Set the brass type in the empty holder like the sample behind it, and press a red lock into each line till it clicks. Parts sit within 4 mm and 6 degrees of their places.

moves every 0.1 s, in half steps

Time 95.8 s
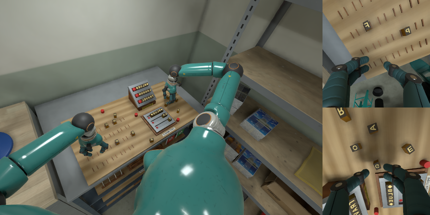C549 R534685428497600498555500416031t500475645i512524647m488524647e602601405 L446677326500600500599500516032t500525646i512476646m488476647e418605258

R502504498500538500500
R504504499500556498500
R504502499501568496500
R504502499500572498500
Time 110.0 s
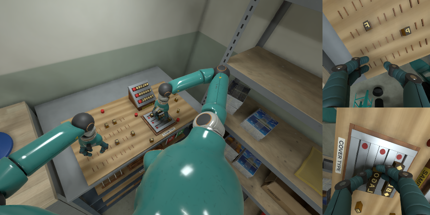C549 R522691393500600500414500550013t500482645i512508644m488518647e592610412 L446677326500600500599500516032t500525646i512476646m488476647e418605258

R500490500t500496500i500505500m500504500
R500478500t500496500i500508501
R500466498t500495500i500511502m500504500
R502462502500504500500i500511502
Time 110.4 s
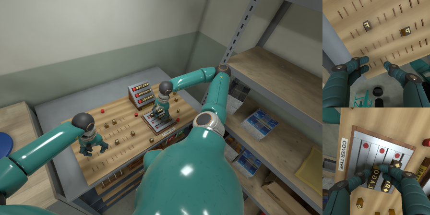C549 R522686393500600500414500550024t500478645i512515645m488522647e593608411 L446677326500600500599500516032t500525646i512476646m488476647e418605258

R508474526500524500500t500497500
R515490549500548500500i500505501
R519498560500572500500
R521500560500588502500
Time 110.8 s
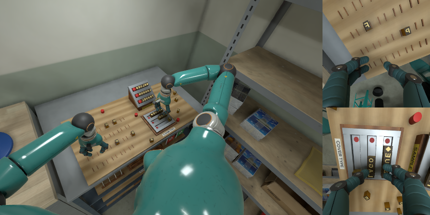C549 R525683402500600500436500577031t500475645i512523646m488524647e597604408 L446677326500600500599500516032t500525646i512476646m488476647e418605258

R519500560500594502500
R519500560500596500500
R519500560500596500500
R519498560502596500500
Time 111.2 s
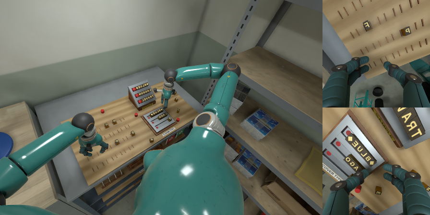C549 R529683415500600499503501600032t500475645i512524646m488524647e600602406 L446677326500600500599500516032t500525646i512476646m488476647e418605258

R519498558502594500500
R519498558500594502500
R521498560500596502500
R519500560500596500500
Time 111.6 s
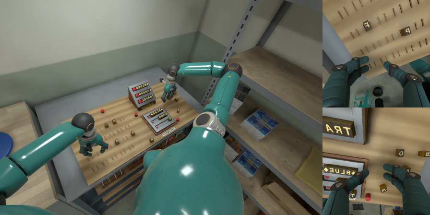C549 R533682428500600499570501572032t500475645i512524646m488524647e601601405 L446677326500600500599500516032t500525646i512476646m488476647e418605258

R519500558502594500500
R520502558502594500500
R519504558500596500500
R518510555500592500500
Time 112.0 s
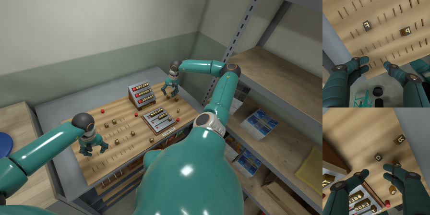C549 R537683441500600499600500507032t500475645i512524646m488524647e600603406 L446677326500600500599500516032t500525646i512476646m488476647e418605258

R512514540502574500500
R507514523502554500500
R504508511502530500500
hold
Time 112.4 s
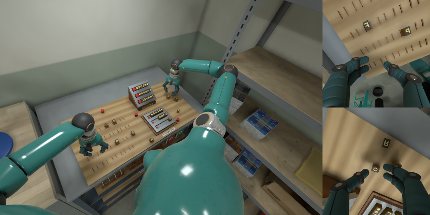C549 R539686448500600500594500465032t500475645i512524646m488524647e599605407 L446677326500600500599500516032t500525646i512476646m488476647e418605258

R500500500500500500500
hold
R498504500500498500500t500504500i500496500m500496500
R496522499500496500500t500511500i500489500m500489500
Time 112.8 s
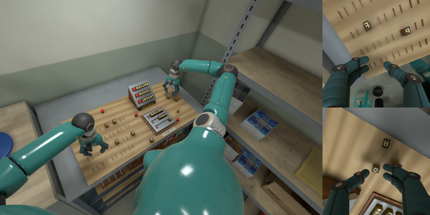C549 R539687448500600500594500465028t500477645i512522646m488522647e599606408 L446677326500600500599500516032t500525646i512476646m488476647e418605258

R492540497500492500500t500503499i500498499m500497499e491510507
R494538499t500501500i500498500m500497500
R496526499t500500501i500500501m500499500
R500516500t500505500i500496500m500496500
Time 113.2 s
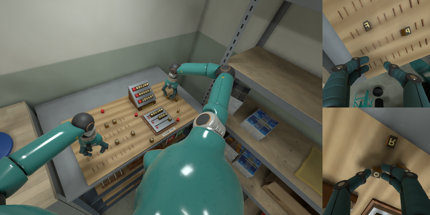C549 R538694447500600500595500468020t500481646i512518647m488518647e597608409 L446677326500600500599500516032t500525646i512476646m488476647e418605258

Rt500507498i500494498m500494498
Rt500507497m500494498
Rt500507497i500495498m500492497
Rt500507498
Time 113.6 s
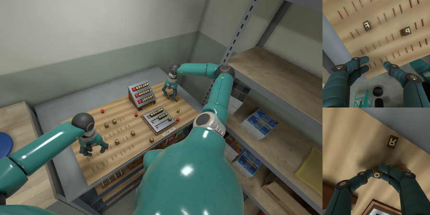C549 R538694447500600500595500468014t500484644i512512644m488517647e597608409 L446677326500600500599500516032t500525646i512476646m488476647e418605258

Ri500497500m500491497
hold
R502498500
R502488500
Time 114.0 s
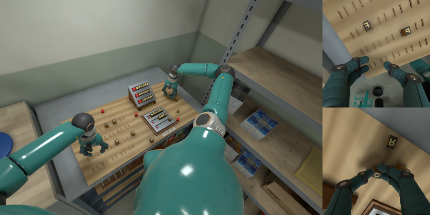C549 R538694447500600500595500468012t500484645i512510645m488517647e597608409 L446677326500600500599500516032t500525646i512476646m488476647e418605258

R498476498
R495460491
R493452481500496500500
R487456466498476500500
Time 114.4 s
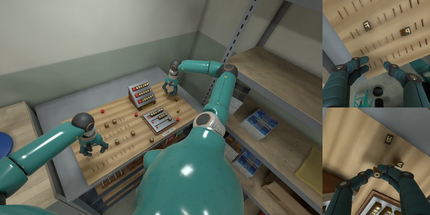C549 R537685444500600500596500472012t500484645i512510645m488517647e598605408 L446677326500600500599500516032t500525646i512476646m488476647e418605258

R483468453496452497500
R480480446496430497500
R478490444494414497500
R477494442494406499500
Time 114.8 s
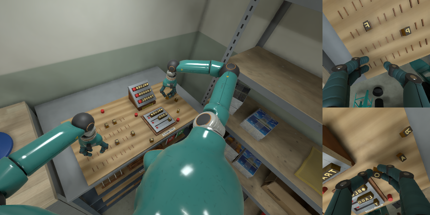C549 R532681432502600498596499528012t500484645i512510645m488517647e599603407 L446677326500600500599500516032t500525646i512476646m488476647e418605258

R477498442492406499500
R477500442492406499500
R477502442492406501500
R477500442492406501500
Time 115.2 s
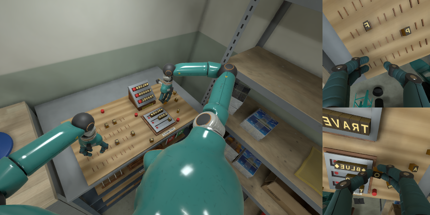C549 R528681419505600494553502585012t500484645i512510645m488517647e597605408 L446677326500600500599500516032t500525646i512476646m488476647e418605258

R477500440491406503500
R479502440490408502500e482508509
R479502442490408502500e478508511
R477500442489406504500
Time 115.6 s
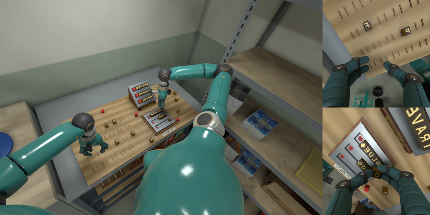C549 R523681406507599491485510598012t500484645i512510645m488517647e593607410 L446677326500600500599500516032t500525646i512476646m488476647e418605258

R477502442489406504500
R477502442489408506500
R478504444487412506500
R483508453489426504500
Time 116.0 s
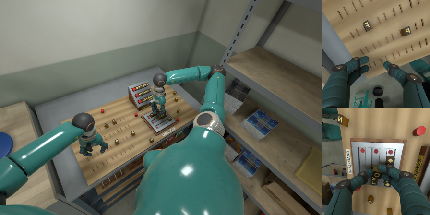C549 R518682393509599488426515565012t500484645i512510645m488517647e587612413 L446677326500600500599500516032t500525646i512476646m488476647e418605258

R487514466491448505500
R495522483495472503500
R499528496i500499500m500490497
R500520500
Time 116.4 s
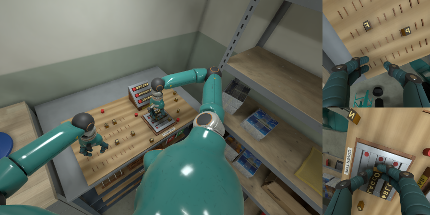C549 R517686390510599487415515550012t500484645i512510645m488517647e584616415 L446677326500600500599500516032t500525646i512476646m488476647e418605258

hold
hold
hold
R504506503
R503512505500498500500
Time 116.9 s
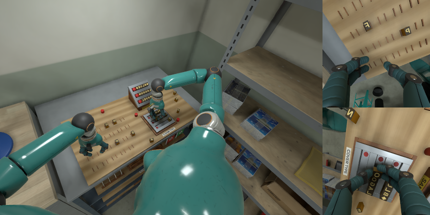C549 R518688390510599487415515550012t500484645i512509645m488517647e584616415 L446677326500600500599500516032t500525646i512476646m488476647e418605258

R501512506
R499508506502500500500
R502508502506500503500
R506508501511500508500
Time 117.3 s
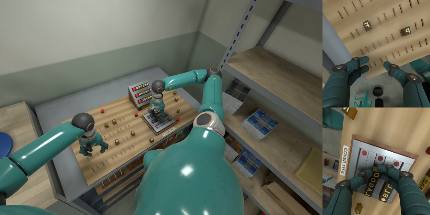C549 R518690391508599490414512550012t500484645i512509645m488516647e585617415 L446677326500600500599500516032t500525646i512476646m488476647e418605258

R508508501515500510500
R508506499514500512500t500505499m500493498
R506504499511500510500t500502499m500497499
R502502500505500505500t500499500i500501500m500501500
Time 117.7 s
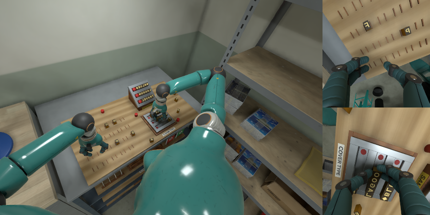C549 R519691391500600499414501550013t500483645i512509645m488517647e589614413 L446677326500600500599500516032t500525646i512476646m488476647e418605258

R500500500t500498500i500503500m500502500
R500498500502500500500t500497500i500504500m500503500
R500490500t500496500i500505501m500504500
R500478498t500496500i500506501
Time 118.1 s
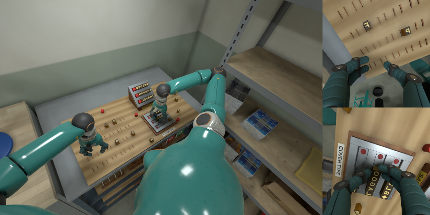C549 R519689391500600500414500551020t500479645i512513645m488520647e589614413 L446677326500600500599500516032t500525646i512476646m488476647e418605258

R498466498t500495500i500510502m500505500
R498458498i500509501
R500450500i500507501
R500444500
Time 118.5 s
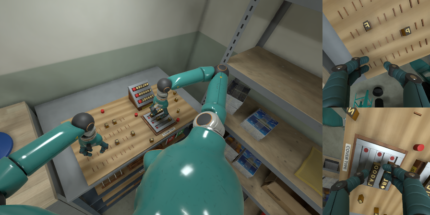C549 R519679391500600500414500550031t500475645i512522646m488524647e590610412 L446677326500600500599500516032t500525646i512476646m488476647e418605258

R500448500
R500460500i500501500
R500478500
hold
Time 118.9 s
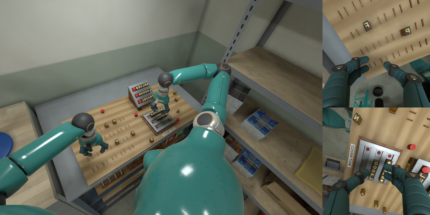C549 R519672391500600500414500550032t500475645i512523646m488524647e591606411 L446677326500600500599500516032t500525646i512476646m488476647e418605258

hold
hold
B500502495
B500507481
B500512464
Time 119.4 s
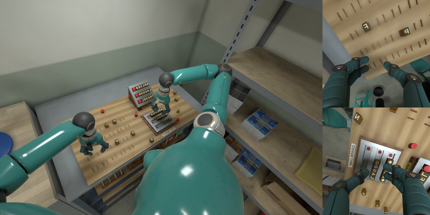C549 R521672391500600500415500552032t500475645i512524646m488524647e594606409 L446677328500600500599500514032t500525646i512476646m488476647e417605260

B501516455
B501515459
B500510473
hold
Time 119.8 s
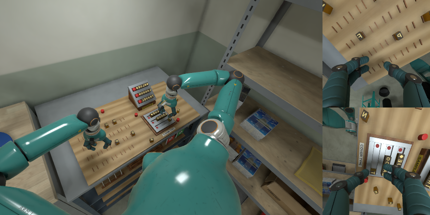C549 R530672387500600500422500562032t500475645i512524646m488524647e604606397 L448677333500600500600500502032t500525646i512476646m488476647e411605270

hold
hold
hold
hold
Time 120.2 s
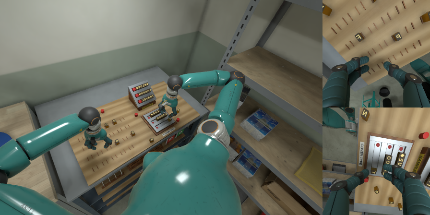C549 R530672387500600500422500562032t500475645i512524646m488524647e604606397 L449677333500600500600500502032t500525646i512476646m488476647e412605270

hold
hold
R508500520500524500500
R514502542500550500500
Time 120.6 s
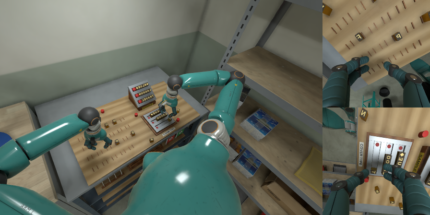C549 R531672389500600500426500567032t500475645i512524646m488524647e605606396 L448677333500600500600500502032t500525646i512476646m488476647e412605270

R517502552500572502500
R519502556500588502500
R521502558500594500500
R519502556500594500500
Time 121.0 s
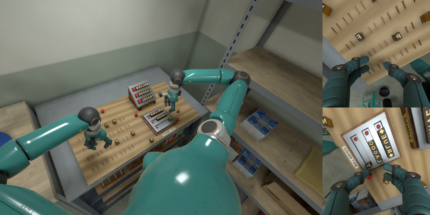C549 R535673401500600500480500598032t500475645i512524646m488524647e609604394 L449677333500600500600500502032t500525646i512476646m488476647e412605270

R519502556502594502500
R519500558502594502500
R519500556500594500500
R519502556500594500500
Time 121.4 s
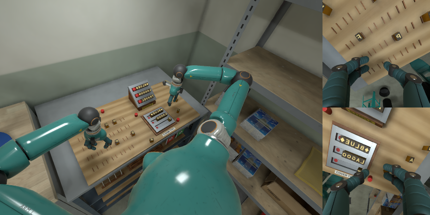C549 R539673414500600500550500587032t500475645i512524646m488524647e610603393 L449677333500600500600500502032t500525646i512476646m488476647e411605270

R519502558502592502500
R519502556502592502500
R519502556500594500500
R519502556500594500500
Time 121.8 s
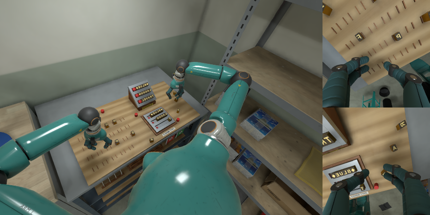C549 R543674426500600500595500532032t500475645i512524646m488524647e610605393 L449677333500600500600500502032t500525646i512476646m488476647e412605270

R519502556500594500500
R519502556502594502500e490506508
R519502556502594502500e488502508
R519502558502594500500
